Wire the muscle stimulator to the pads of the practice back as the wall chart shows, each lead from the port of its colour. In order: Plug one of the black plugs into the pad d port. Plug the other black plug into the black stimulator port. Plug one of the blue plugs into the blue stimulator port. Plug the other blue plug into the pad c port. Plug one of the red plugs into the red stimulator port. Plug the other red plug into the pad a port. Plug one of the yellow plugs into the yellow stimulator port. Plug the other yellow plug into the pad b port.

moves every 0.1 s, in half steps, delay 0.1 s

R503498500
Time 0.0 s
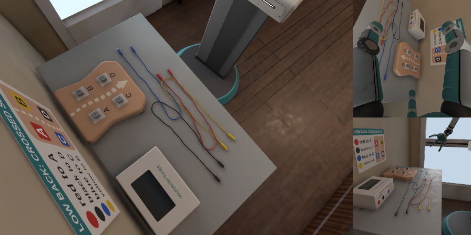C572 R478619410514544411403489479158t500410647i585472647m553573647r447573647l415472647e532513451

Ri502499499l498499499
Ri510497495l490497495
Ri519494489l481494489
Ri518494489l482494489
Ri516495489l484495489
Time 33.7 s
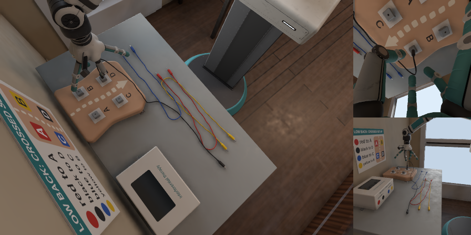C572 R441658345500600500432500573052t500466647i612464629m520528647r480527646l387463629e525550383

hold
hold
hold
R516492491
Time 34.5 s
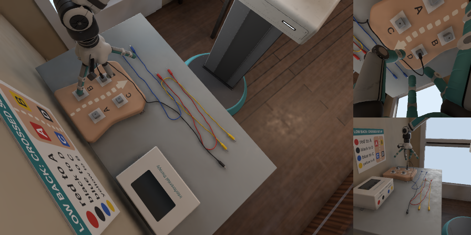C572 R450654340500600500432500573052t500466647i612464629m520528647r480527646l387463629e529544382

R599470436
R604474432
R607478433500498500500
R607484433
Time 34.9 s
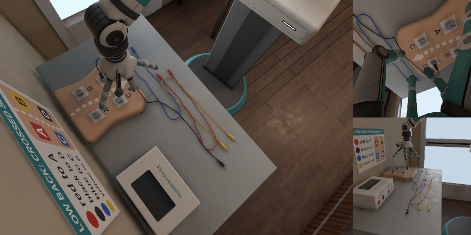C572 R472648325499600500431499572052t500466647i612464629m520528647r480527646l387463629e541532376

R604488432
R605494434500498497500
R605496434
R604498432
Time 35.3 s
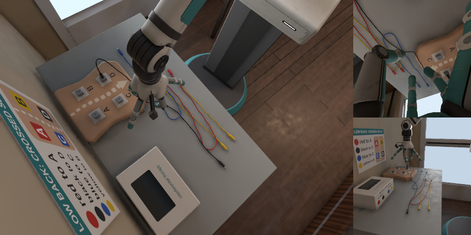C572 R495646310499600501430499571052t500466647i612464629m520528647r480527646l387463629e553525371

R604498432500498500500
R607500433
R605500434499498498500
R603506435
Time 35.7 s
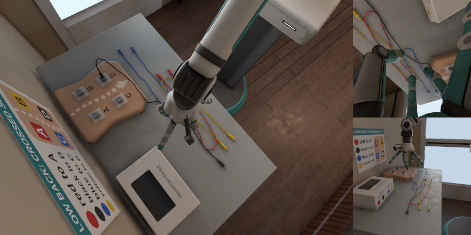C572 R518646295499600501429498571052t500466647i612464629m520528647r480527646l387463629e563523364

R603516435
R601528434500498500500
R597538437
R592554443499498498500
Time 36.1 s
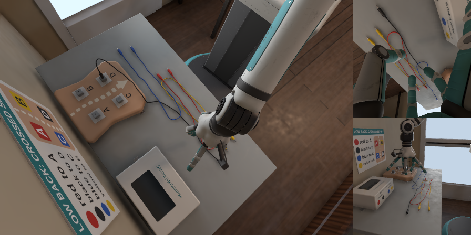C572 R541651280499600502428498570052t500466647i612464629m520528647r480527646l387463629e572526356

R584566446
R580578450
R573584454
R559582462497498500500
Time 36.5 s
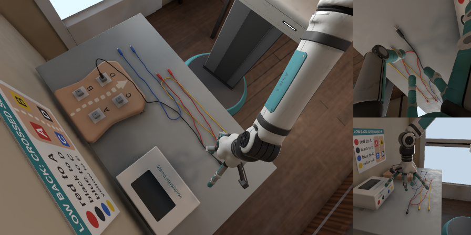C572 R560667268499600502428498569052t500466647i612464629m520528647r480527646l387463629e580537344

R544574473
R527556486
R512538496
R503518500
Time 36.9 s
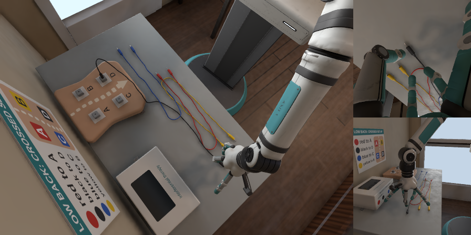C572 R569682262499600501427499569052t500466647i612464629m520528647r480527646l387463629e584550337

hold
hold
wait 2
R498498504
hold
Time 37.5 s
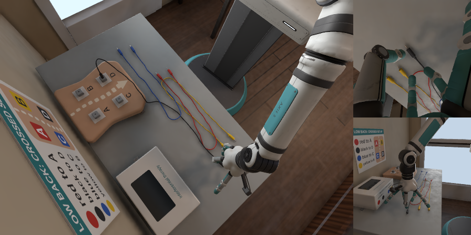C572 R569684262499600501427499569052t500466647i612464629m520528647r480527646l387463629e584552336

R498496504
hold
hold
hold
R500508503
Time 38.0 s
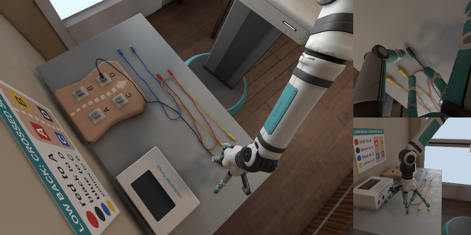C572 R568684263499600501427499569052t500466647i612464629m520528647r480527646l387463629e584551336

R500518503
R500530503
R498536501500498500500
R500538503
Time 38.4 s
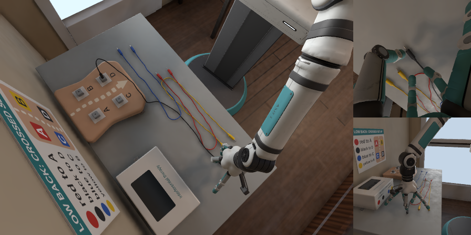C572 R568688263499600501427499569052t500466647i612464629m520528647r480527646l387463629e583554335

R500532503
R500522503
R500512503
R500508503
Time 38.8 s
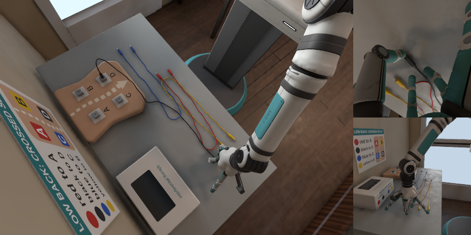C572 R568695263499600501427499568052t500466647i612464629m520528647r480527646l387463629e583560333

R500508503
hold
hold
hold
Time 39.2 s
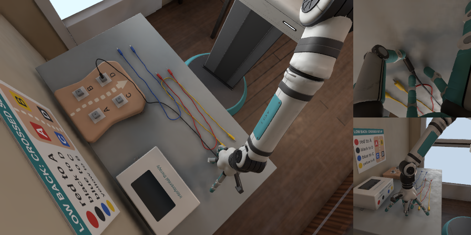C572 R568697263500600501427499568052t500466646i612464629m520528647r480527646l387463629e583561333

Rm495493500r505493501
Rm496494501r504494501
Rm496494501r504494501
Rm496494501r504494501
Rm495494500r504494500
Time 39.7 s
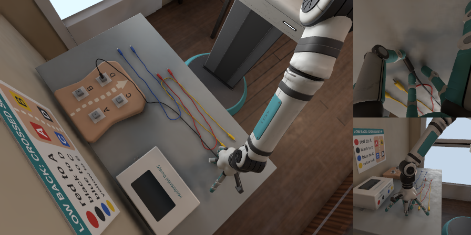C572 R568697263500600501427499568044t500466646i612464629m516523648r484522648l387463629e583561333

Rm495494500r505494500
Rm495494500r505494500
Rm496493500r505494500
Rm496493499r505494499
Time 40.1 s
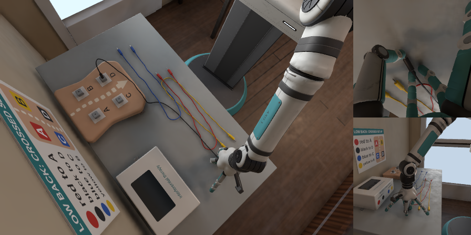C572 R568697263499600501427499568033t500466646i612464629m511516648r489516648l387463629e583561333

Rm496493499r504493499
Rm496493499r504493499
Rm495494499r504493499
hold
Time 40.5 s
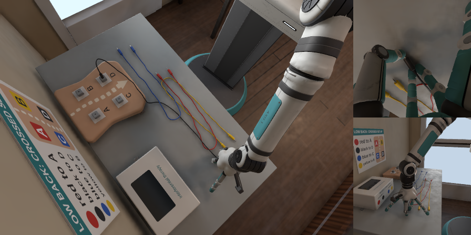C572 R568697263499600501427499568024t500465647i612464629m508510648r492510648l387463629e583561333

hold
Rm498499498r503498497
Rr502501498
Rr502501498
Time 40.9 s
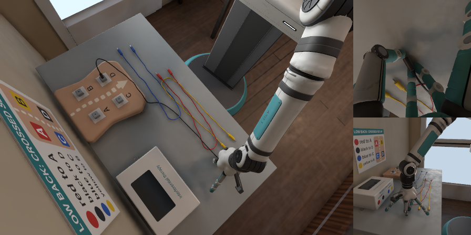C572 R568697263499600501427499568019t500465647i612464629m506506648r494506648l387463629e583561333

Rr502500499
R501500504499500498500
R501500504493500493500
R499500506488500487500
